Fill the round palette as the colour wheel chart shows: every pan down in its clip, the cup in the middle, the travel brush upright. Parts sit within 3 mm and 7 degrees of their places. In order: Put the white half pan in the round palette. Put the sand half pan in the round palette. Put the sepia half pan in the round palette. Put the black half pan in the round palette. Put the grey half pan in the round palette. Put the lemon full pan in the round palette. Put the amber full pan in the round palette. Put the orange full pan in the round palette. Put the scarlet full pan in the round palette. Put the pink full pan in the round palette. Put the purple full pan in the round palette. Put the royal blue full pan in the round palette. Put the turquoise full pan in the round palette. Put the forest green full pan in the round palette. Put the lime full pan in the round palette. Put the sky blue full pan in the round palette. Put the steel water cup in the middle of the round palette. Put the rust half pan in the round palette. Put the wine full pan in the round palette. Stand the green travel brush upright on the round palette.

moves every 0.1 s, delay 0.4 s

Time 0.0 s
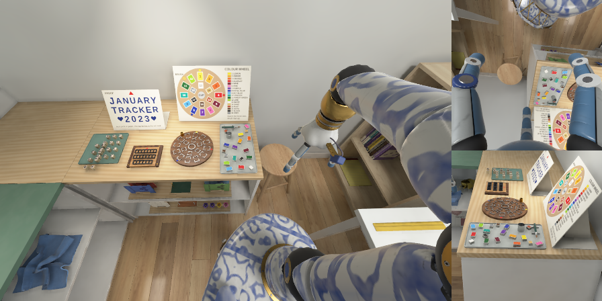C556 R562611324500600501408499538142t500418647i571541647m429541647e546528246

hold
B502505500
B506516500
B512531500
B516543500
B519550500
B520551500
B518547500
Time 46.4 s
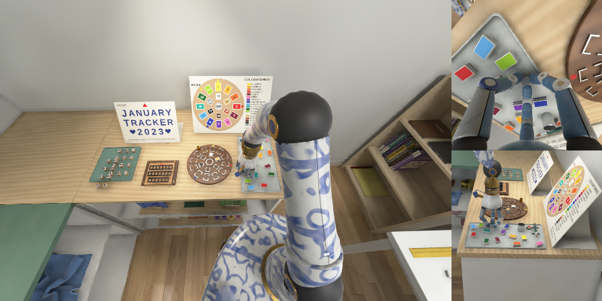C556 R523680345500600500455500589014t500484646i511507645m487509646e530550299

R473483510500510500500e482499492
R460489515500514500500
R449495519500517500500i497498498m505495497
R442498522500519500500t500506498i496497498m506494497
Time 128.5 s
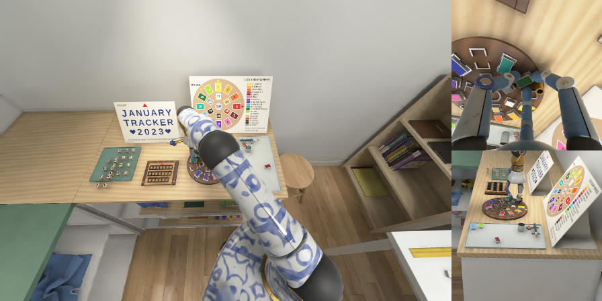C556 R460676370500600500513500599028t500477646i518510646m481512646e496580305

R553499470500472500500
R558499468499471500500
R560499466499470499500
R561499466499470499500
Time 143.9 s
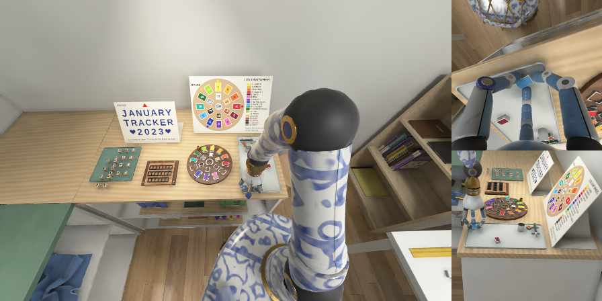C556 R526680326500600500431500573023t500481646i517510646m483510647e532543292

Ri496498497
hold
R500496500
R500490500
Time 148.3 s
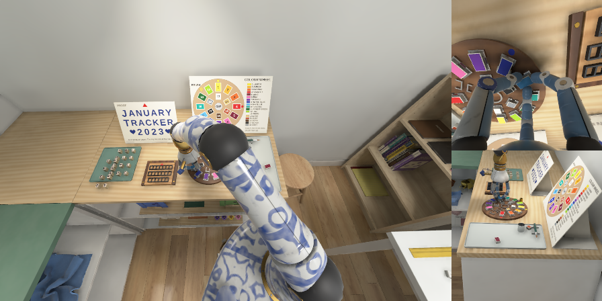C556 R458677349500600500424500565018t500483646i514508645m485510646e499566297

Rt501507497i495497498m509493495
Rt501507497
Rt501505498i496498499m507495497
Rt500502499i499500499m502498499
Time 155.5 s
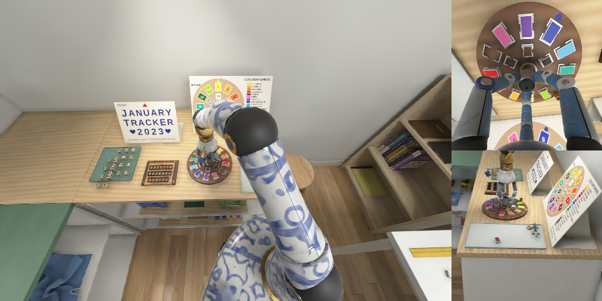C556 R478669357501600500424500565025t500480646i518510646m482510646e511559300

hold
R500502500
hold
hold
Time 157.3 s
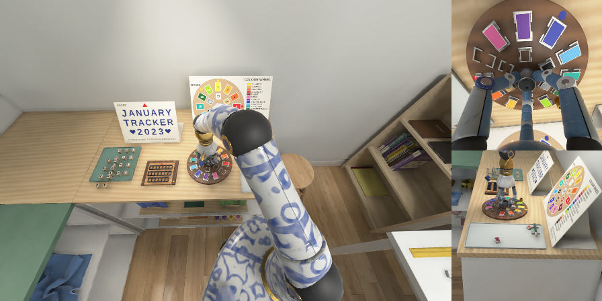C556 R478675357500600500424500565025t500480646i519510646m482510646e510562302

Rt500500499i500500501m501500500
Rt500499500i501500500m499500500
Rt500498500i501501500m498501500
R500499500t500498500i502501499
R500497500t500497500i502501500m498502500
R500493500i502501500m498501500
R500490500t500498500i501501500m498501500
R500487500i501501500
R502487501i501501500e500494495
R511490506500502500500m499500500
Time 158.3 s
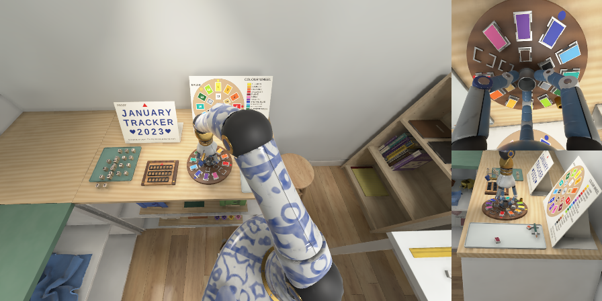C556 R478675357500600500424500565032t500476646i521511646m480512646e510562302

R522493513500504500500i500501500
R535497520499506500500
R543499524499507500500
R548500528500507500500
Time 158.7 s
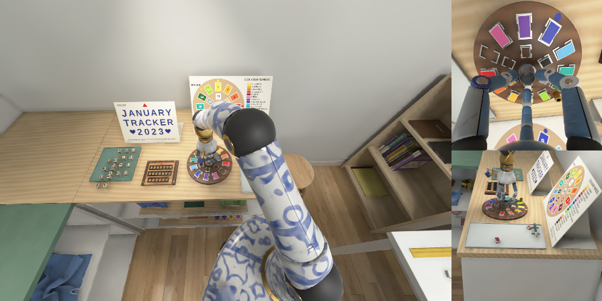C556 R478670358500600500424500565035t500474646i522512646m478513646e510559300

R552500530501508500500
R555500532500508500500
R554501531500509500500
R546505526500508500500
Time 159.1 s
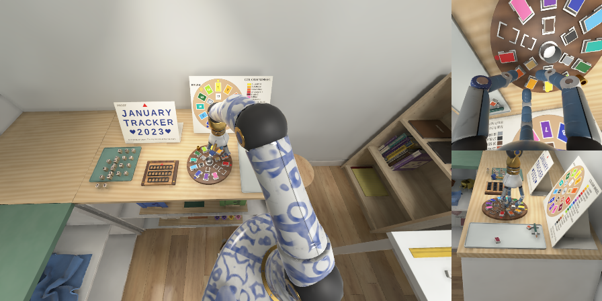C556 R493669366500600499430501572035t500474646i522513646m478513646e516559303

R537509520500506500500
R524512514501504500500
R514513508501503499500
R505510503
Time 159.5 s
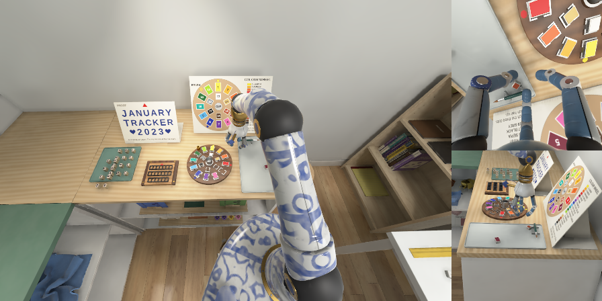C556 R515669379500600499440500580035t500474646i522513646m478513646e526563310

R501505501
R500502500
R500501500
hold
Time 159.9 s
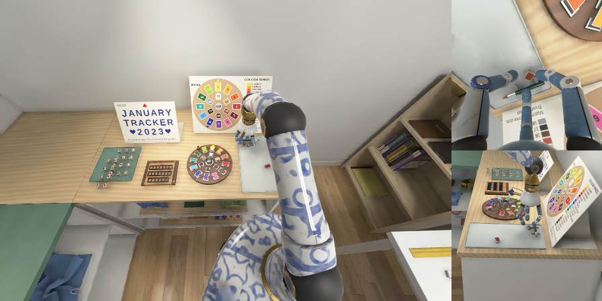C556 R524674385500600499444501583035t500474646i522513646m478513646e531568315

hold
R500500499
hold
R500500500
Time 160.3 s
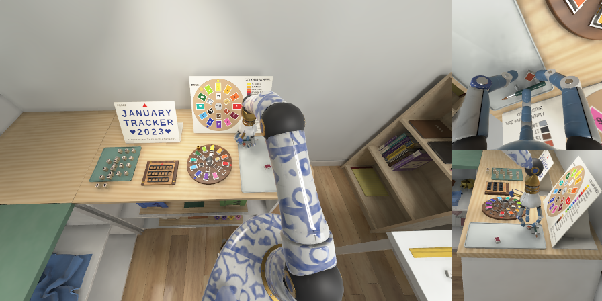C556 R524675385500600500444500583035t500474646i522513646m478513646e531569316

hold
Rt500502500i498499500m502499500
R502501497500498501500i497498499m503498499
R503502495500497501500t500505498i493496497m508496497
R503506495t500501500i499500500m501500500
R501510498500499500500t500503499i497498499m503498499
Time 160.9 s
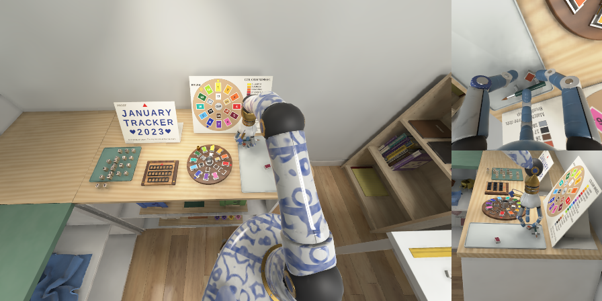C556 R524675385500600500444500583035t500475646i522513646m478513646e531569316

R500510500t500499502i502501502m497501502
R500507500t500501500i499499500m501499500
Rt500498501i502501501m498501501
Rt500499500
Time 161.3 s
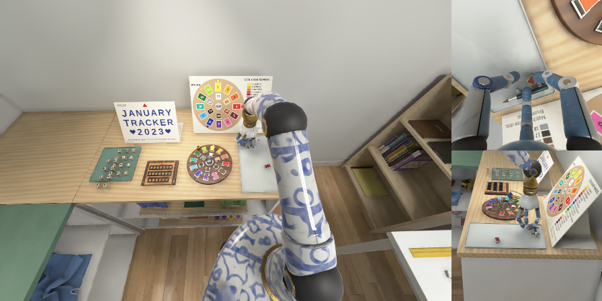C556 R525677383499600500442500581027t500478646i518511645m482511645e532569316

hold
hold
hold
hold
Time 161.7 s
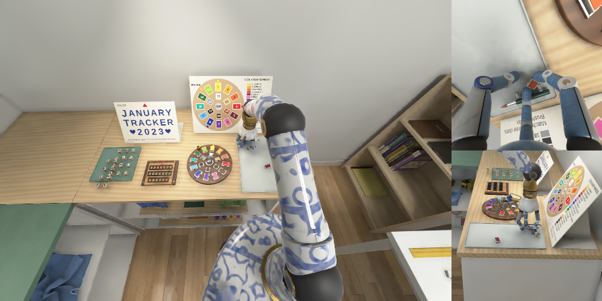C556 R525680383500600500442500581027t500478646i519511646m481510646e532570317

Rt500505500i496498500m504498500
hold
Rt500505500m504498500
Rt500505500i496498500m504498500
Rt500504500i501500500m500501500
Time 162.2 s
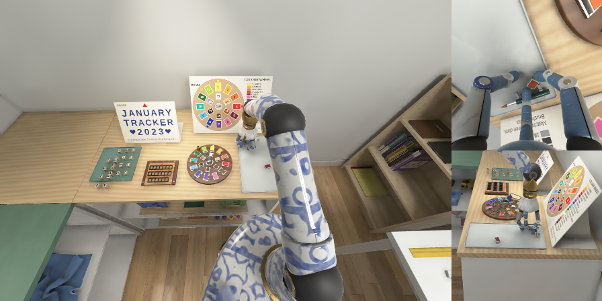C556 R525680383500600500442500581029t500477646i520511646m480511646e532570317

Rt500505500i501500500m500501500
Rt500505500
Rt500505500
Rt500505500
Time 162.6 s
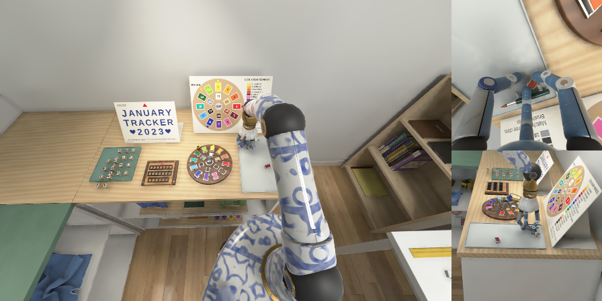C556 R525679383500600500442500581020t500483646i516509647m484509647e532570317

Rt500505500
Rt500505500
Rt500501499i496499499m503498499
Rt500503497i492496496m508495496
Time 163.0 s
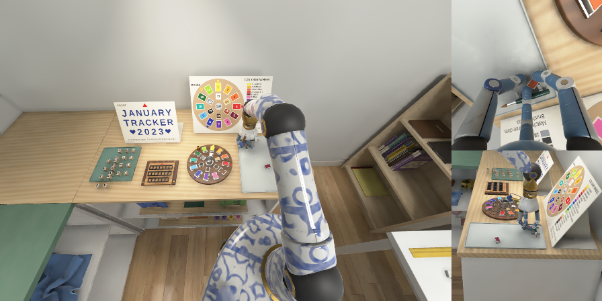C556 R525679383500600500442500581017t500489646i518510647m483510647e532570317

Rt500504496i490495495m510494495
Rt500504498
hold
R500497500i491497497
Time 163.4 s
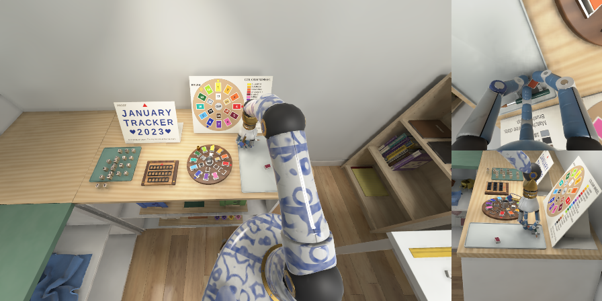C556 R525679383500600500442500581013t500495646i517509647m484510647e532570317

R500491500
R501485497
R501482493
R502488487
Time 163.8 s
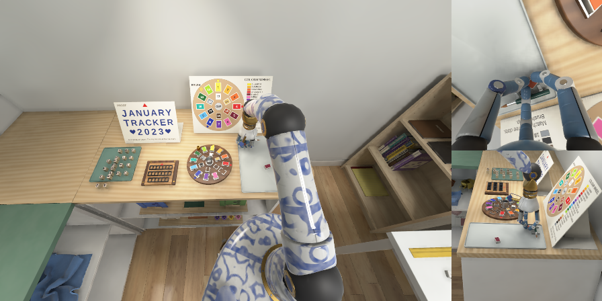C556 R525680383500600500442500581009t500497644i516507645m485507646e532570317

R502501482
R502512483
R501516490e495502500
R500512496e495504502
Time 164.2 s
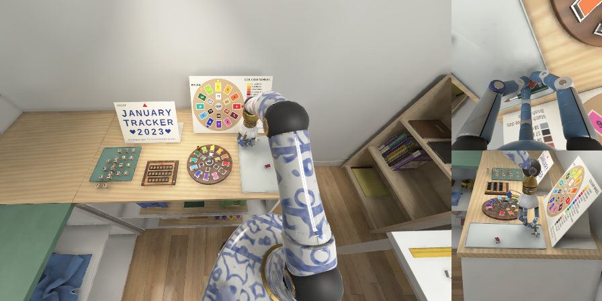C556 R525674382499600500442500581009t500497644i515507646m485507646e532567315

R500507499
R500503499
R500502500m509498497
R500501500
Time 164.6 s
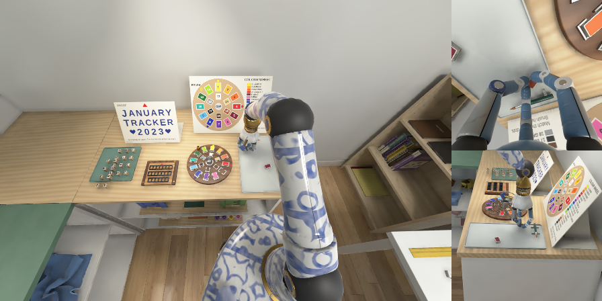C556 R526677376500600500442500581009t500497644i515507646m485507646e532564313

hold
hold
hold
Rt500501499i495499498m505499498
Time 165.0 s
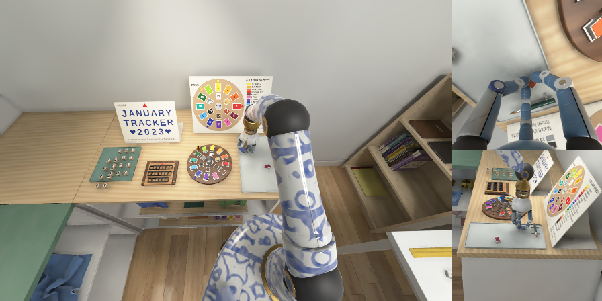C556 R526680376500600500442500581009t500497644i515507646m485507646e531565313

Rt500501500i499500500m501500500
Rt500499500i501500500m499501500
Rt500498500i501501500m499501500
R500499500t500497500i502501500m498501500
R500497500t500497500i502502500m498501500
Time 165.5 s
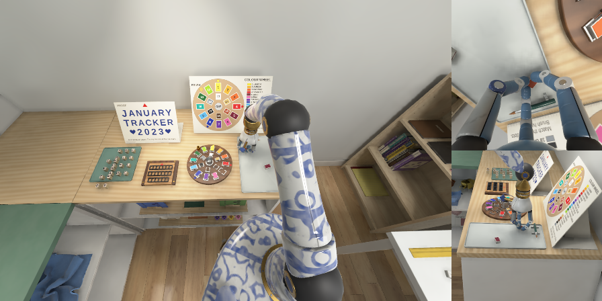C556 R526680376500600500442500581009t500497645i516507646m485507646e531565313

R500492500t500486501i507505500m493505500
R500489500500501499500t500485501i505505500m495504500
R500490500500506499500t500488501i503503500m497503500
R499492501501513500500t500494501i499501500m501501500
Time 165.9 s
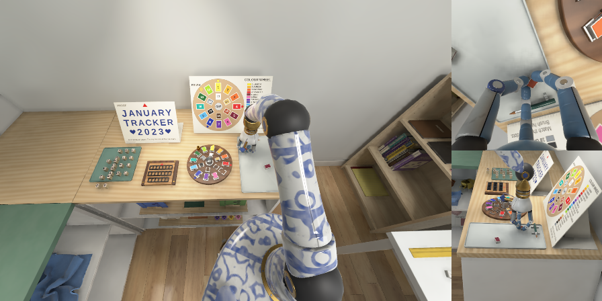C556 R526680376500600500442500581013t500495645i517508646m483508646e531565313

R499494504501520500500i497499500m502500500
R499495506500524500500
R498498506500524500500
R498500506500521500500
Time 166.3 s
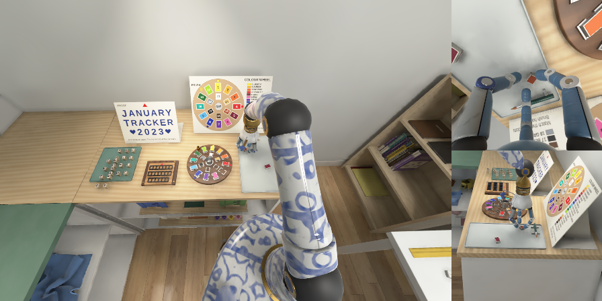C556 R526676376500600500444500583031t500480646i523512646m478512647e531563312

R499502504500516500500
R499503503500511500500
R500503501
R500502500
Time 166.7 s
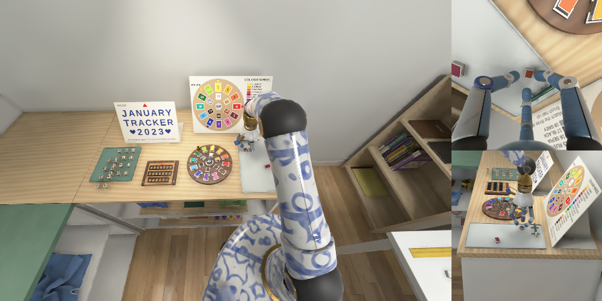C556 R525674378500600500473500596030t500478646i520512646m480512646e528564312

R500502500500500500500
hold
hold
hold
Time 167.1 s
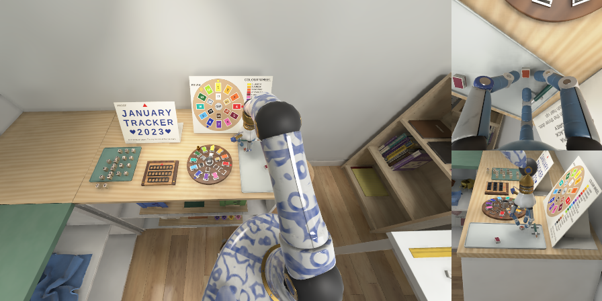C556 R525675379500600500490500599030t500478646i520511646m480512646e527566313

hold
R501505499
R501510498
R501510498
R500507499
R500504500
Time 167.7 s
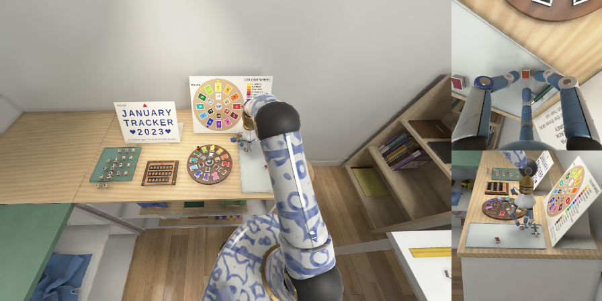C556 R525676379500600500490500599030t500478646i520511646m480512646e527566313

hold
hold
hold
Rt500505500i496497500m504497500
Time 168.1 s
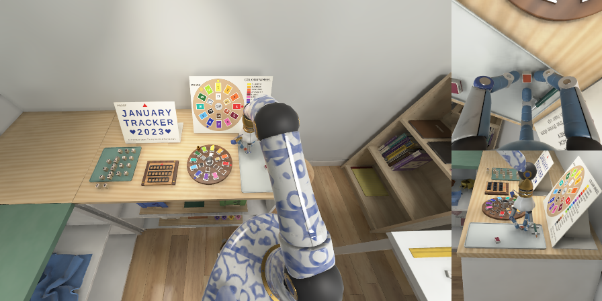C556 R525679379500600500490500599030t500478646i520511646m480512646e527568314

Rt500510500i491495500m509495500
Rt500503499i496498499m504498499
Rt500501500i499500500m501499500
Rm503498500
Rt500504499i496497499m504498499
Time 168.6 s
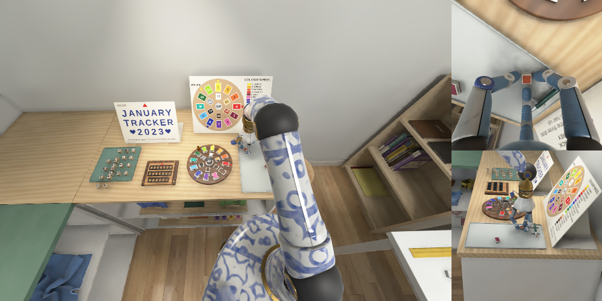C556 R525680379500600500490500599025t500480647i518510646m482510647e527568314

Rt500507497i492494496m508496496
Rt500507497i490494496m507496496
R500496500i491494496
R500489500t500504498i495496497m502499499
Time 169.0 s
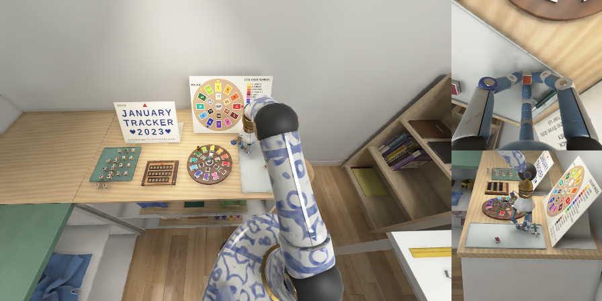C556 R525680379500600500490500599018t500483647i515510647m486508647e527568314

R498482498500505500500
R493478494500513500500i495495497
R484478488500522500500
R474483481500529500500
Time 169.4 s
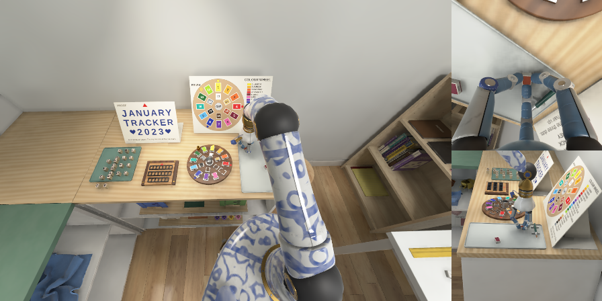C556 R525679379500600500490500599013t500484646i513509646m489506645e527568314

R464489474500535499500t500506498i494494497m504498498
R458495469500539499500i493494496m505497498
R454498466500541500500i492493496
R454500466500541500500e465495472
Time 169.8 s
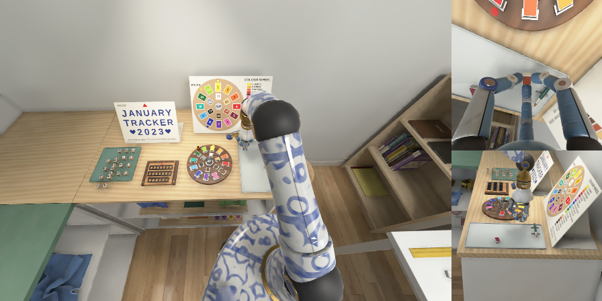C556 R521670375500600500512500599014t500484646i513509646m489506645e524562309

R457501468500538500500t500507497e467498473
R463502472500533500500
R472502479499525500500
R481504486499517500500
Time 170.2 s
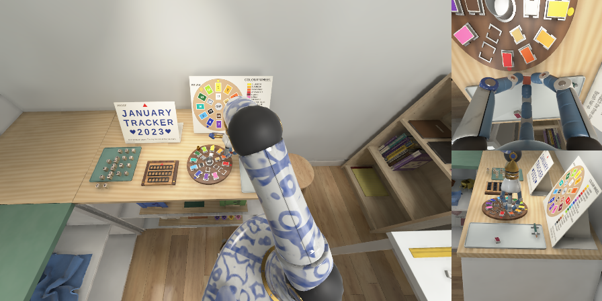C556 R503668362500600501563500578013t500484646i513509646m489506645e512557299

R488507492500510500500
R495509497500504500500t500505497i494494496m503499498
R499510499t500504498i495495497m502499499
R501509500
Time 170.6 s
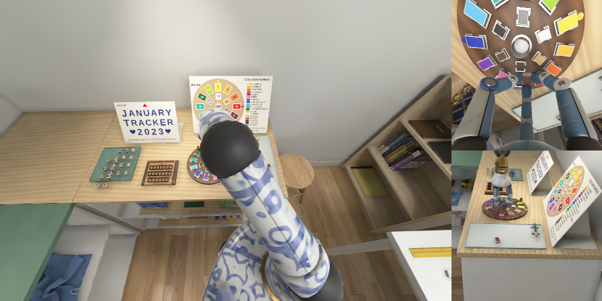C556 R489669352500600500590500544013t500485646i513509646m489506645e501556289

R501506500
R500504500i495494497
R500504500
R500503500
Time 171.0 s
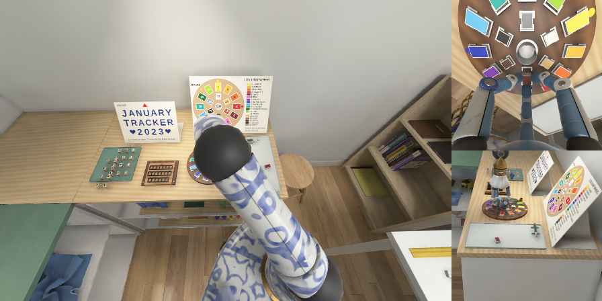C556 R487673350500600500592500538014t500484646i513509646m489506645e498558288

R500502500
R500501500
hold
hold
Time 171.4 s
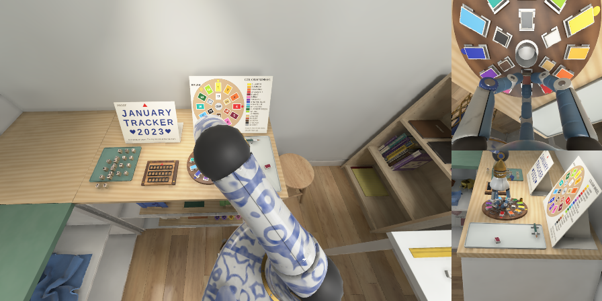C556 R487675350500600500592500538014t500484646i514508646m489506645e498559289

R500502500500499500500
R500505500500497500500
R500506500500497500500
R500504500
R500502500
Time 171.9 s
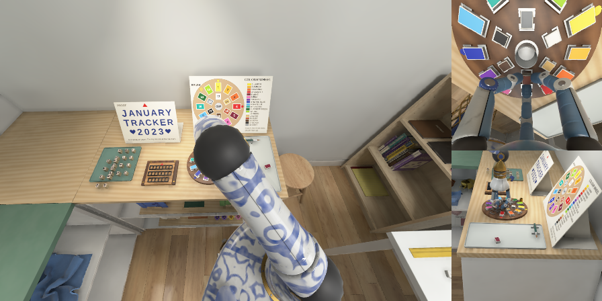C556 R487675350500600500592500539014t500484646i514508646m489506645e498559290

hold
R500502500t500506498i494494497m503498499
Rt500507497i494493496m504498498
Ri493493496m505498498
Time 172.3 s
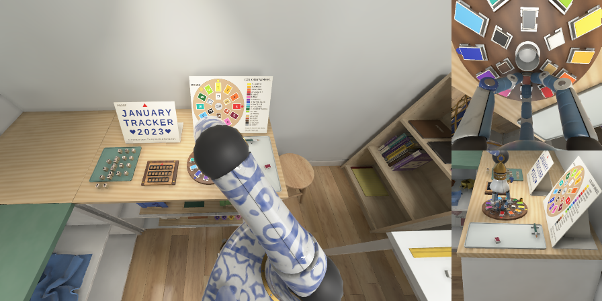C556 R487677351500600500591500541014t500484646i513508646m489506645e498560291

hold
hold
R500500500500500500500
hold
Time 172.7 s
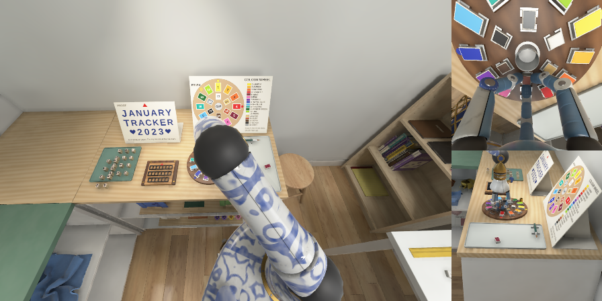C556 R487678351500600500591500541013t500484646i513508646m489506645e498561291

hold
hold
R500500500
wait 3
R500501500t500505498i495494497m503498498
R500502500500499500500t500501499i499498499m501499499
Rt500499500i501500500m499500500
R500501500500500500500t500499500i501501500m499501500
R500500500t500498500i502501501m498502500
R501498500t500498500i503502501m498502500
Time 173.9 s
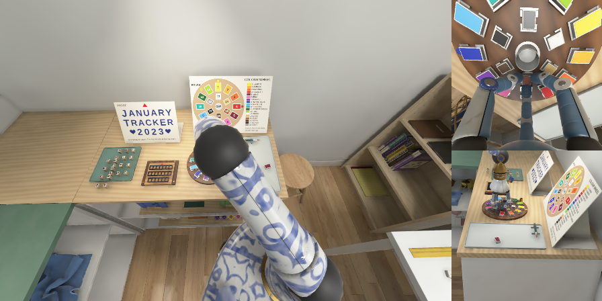C556 R487677351500600500591500541013t500484646i513508646m489506645e498560291

R501494500t500495500i506503501m494504501
R500490500i506503501
R500485500i504501500m495503501
R502482500
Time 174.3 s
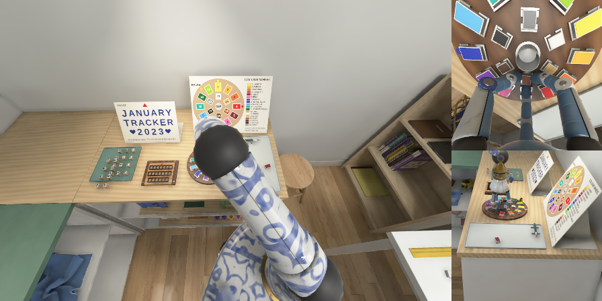C556 R487678351500600501591500542016t500482647i514509645m488507645e498560291

R512484500500495500500
R524490500499490500500m499501500
R537495501499484500500
R547498500500480500500
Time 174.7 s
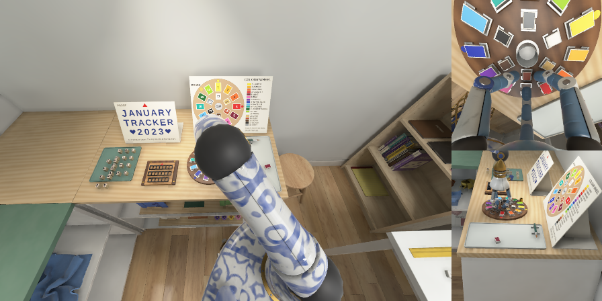C556 R487674351500600501591500542028t500477647i520512647m482510646e499558289

R555499500500477500500
R559499501499476500500
R561499502499475500500
R562500501500475500500
